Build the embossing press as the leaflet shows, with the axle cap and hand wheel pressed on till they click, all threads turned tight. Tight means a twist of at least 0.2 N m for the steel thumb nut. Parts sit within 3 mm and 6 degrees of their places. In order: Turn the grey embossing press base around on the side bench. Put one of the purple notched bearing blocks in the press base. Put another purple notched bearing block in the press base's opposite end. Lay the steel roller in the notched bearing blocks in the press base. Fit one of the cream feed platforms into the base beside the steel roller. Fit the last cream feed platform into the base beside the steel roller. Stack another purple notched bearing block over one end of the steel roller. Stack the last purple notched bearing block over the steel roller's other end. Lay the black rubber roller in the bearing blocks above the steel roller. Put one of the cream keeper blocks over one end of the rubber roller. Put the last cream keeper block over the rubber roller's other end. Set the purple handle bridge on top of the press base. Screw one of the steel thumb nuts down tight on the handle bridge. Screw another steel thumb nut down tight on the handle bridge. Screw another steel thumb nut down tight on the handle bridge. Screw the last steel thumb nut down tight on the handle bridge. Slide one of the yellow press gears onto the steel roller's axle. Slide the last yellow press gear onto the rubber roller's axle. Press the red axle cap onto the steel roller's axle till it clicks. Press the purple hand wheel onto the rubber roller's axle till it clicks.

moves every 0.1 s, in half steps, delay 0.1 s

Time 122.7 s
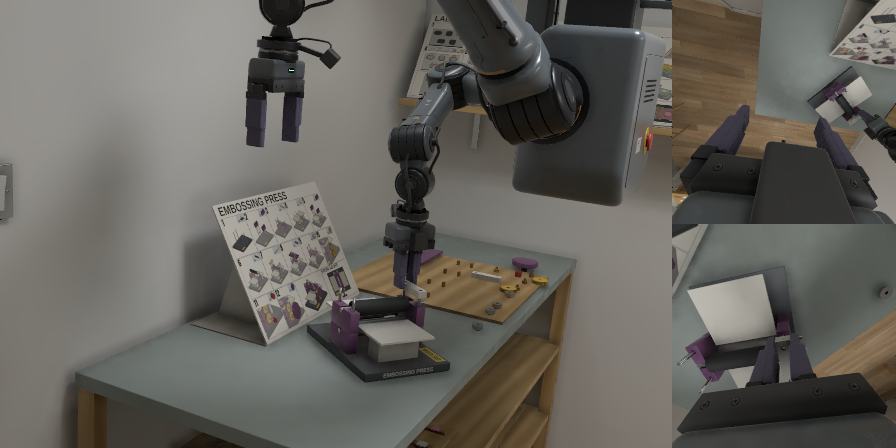C514 R542627636500600500590500543019e565525698 L475548565500600500548500588094e515463503

R499480502
R500476500
R500478500
R500486500
hold
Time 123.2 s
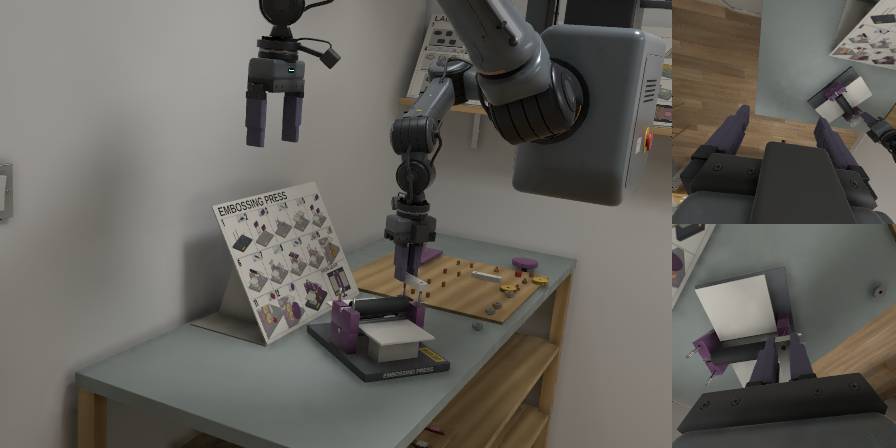C514 R542622636500600500590500543019e565522699 L475548565500600500548500588094e515463503

R500500500
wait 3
R501502498
R501506498
R501510498
R500510500
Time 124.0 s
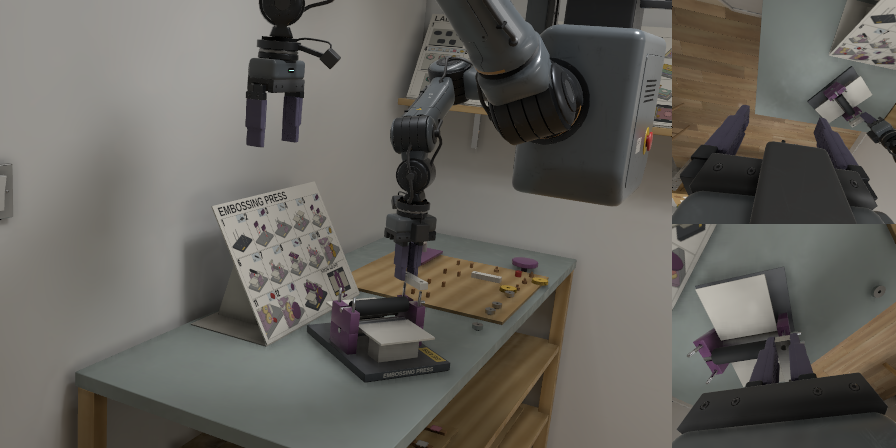C514 R543622636500600500590500543019e565522699 L475548565500600500548500588094e515463503

R500510500
R500512500
R500512500
R500510500
R500510500
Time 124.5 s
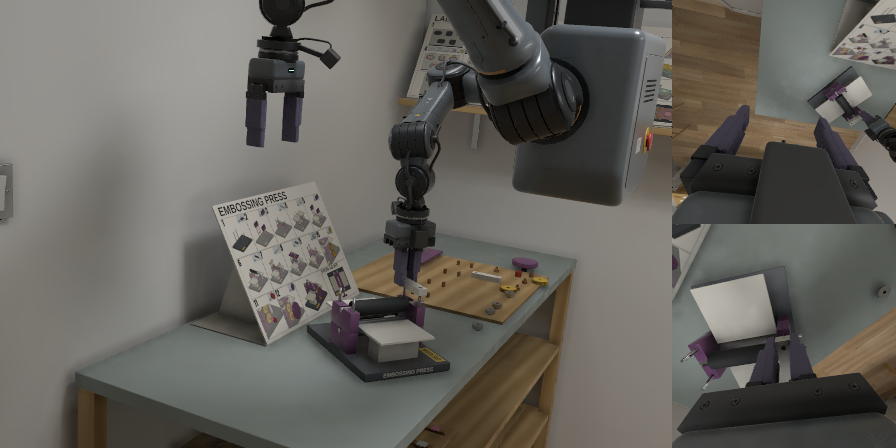C514 R542625636500600500590500543019e565525698 L475548565500600500548500588094e515463503

R500512500
R500512500
R500510500
R500510500
R500510500
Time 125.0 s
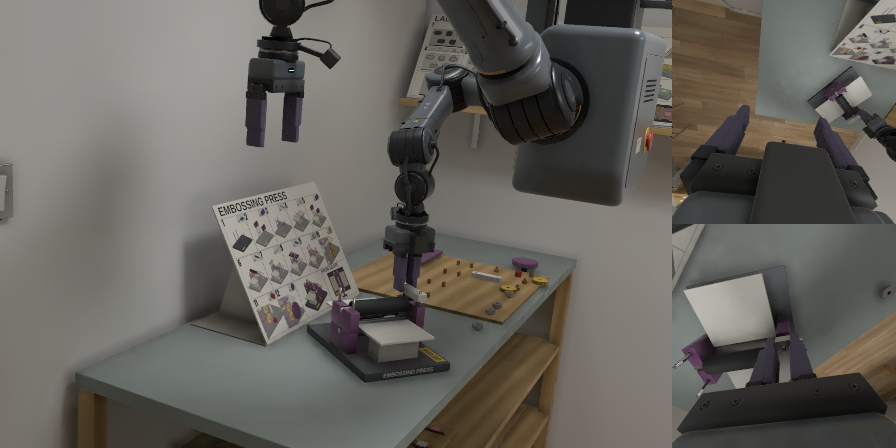C514 R543628636500600500590500543019e564527698 L475548565500600500548500588094e515463503

R500510500
R500510500
R500510500
R500506500
R500502500500500500510
